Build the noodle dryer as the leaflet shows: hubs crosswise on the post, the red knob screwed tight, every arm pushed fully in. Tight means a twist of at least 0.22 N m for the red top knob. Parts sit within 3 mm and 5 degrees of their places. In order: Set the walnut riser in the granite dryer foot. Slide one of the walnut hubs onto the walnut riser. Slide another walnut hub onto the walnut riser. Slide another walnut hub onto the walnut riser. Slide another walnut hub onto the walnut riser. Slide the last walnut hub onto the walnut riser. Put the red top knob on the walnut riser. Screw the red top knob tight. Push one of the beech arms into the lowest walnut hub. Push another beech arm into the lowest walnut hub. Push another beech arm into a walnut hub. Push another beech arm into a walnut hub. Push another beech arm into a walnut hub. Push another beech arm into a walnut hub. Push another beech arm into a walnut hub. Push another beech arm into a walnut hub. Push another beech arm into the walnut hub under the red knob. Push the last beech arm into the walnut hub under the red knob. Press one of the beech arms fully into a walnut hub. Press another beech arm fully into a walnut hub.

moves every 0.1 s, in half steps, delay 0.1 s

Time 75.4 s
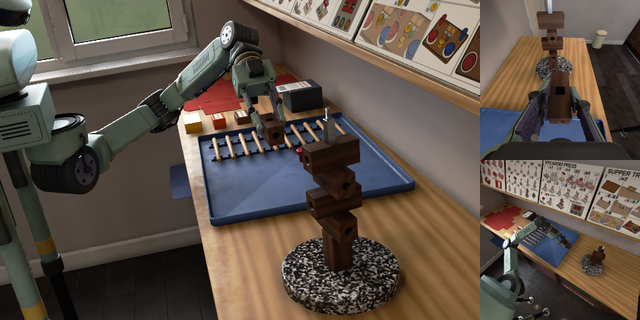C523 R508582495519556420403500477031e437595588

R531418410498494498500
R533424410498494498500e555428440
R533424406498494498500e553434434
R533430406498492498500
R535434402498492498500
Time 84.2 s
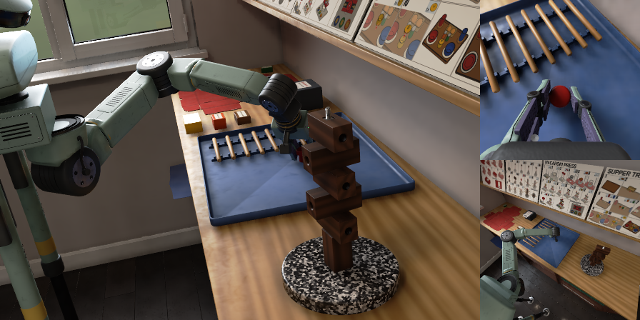C523 R527631562522581555593500462034e440574581

hold
hold
hold
hold
R500486500
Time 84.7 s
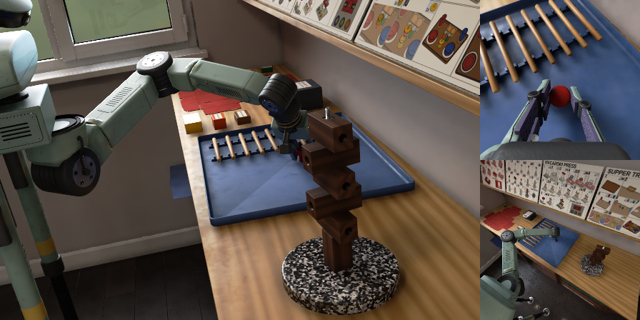C523 R527631562522581555593500462033e440574581

R500470496500502500500
R500452484500504500500
R502438468500508500500
R504422444500518500500
R505410422500528502500e506464476
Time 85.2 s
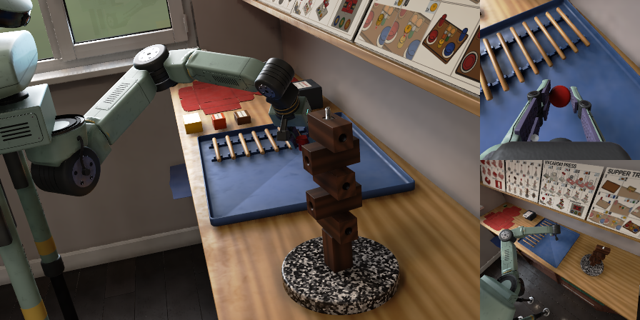C523 R527617555527581552589500455033e439567578

R503408410500534502500e510466472
R505412404500536502500e514472470
R505412398500540502500e528492472
R503416394500542500500e530494470
R503420392500544500500e526482464
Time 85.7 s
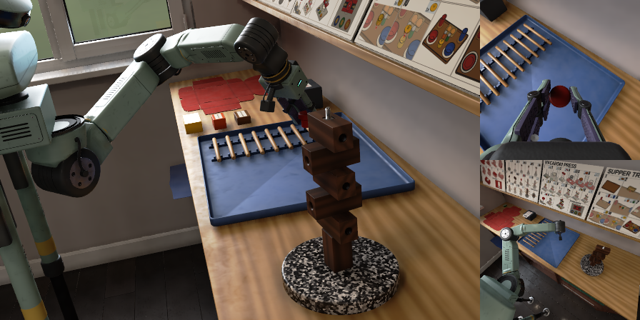C523 R528593529542581540568501427033e445562571

R503420390500544500500e522474458
R503422388500546500500e522476456
R501428390500546498500e526484456
R501428384500548498500e544504452
R501430382498548498500e544504446
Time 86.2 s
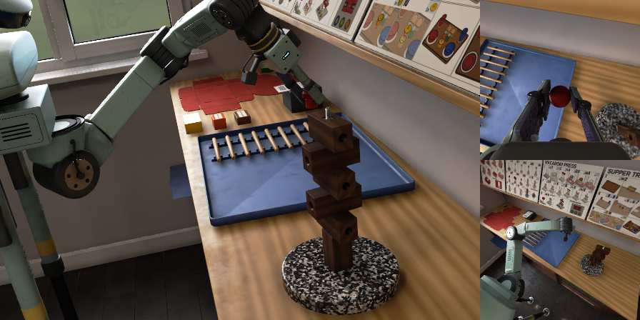C523 R529572498555581519531502405033e453557558

R501436382498548498500e535492442
R499438384498548498500e527486440
R497440380498550498500e533496434
R497446380498550496500e541510426
R499454378498552498500e537508420
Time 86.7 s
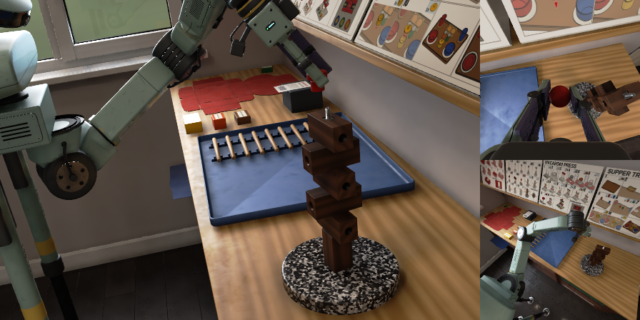C523 R529555465558581491485501401033e463556540

R497462376498552500500e525500420
R495480390498544500500e519500430
R497498408500534498500e516506444
R498512444500520498500
R500516472500508500500
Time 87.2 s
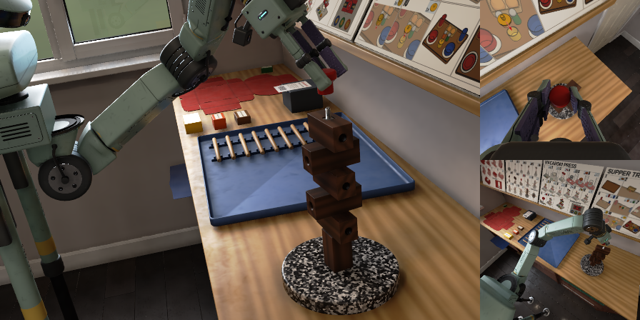C523 R528551439551581472451501413033e469556522

R500512490
hold
hold
R500500502500502500500
hold
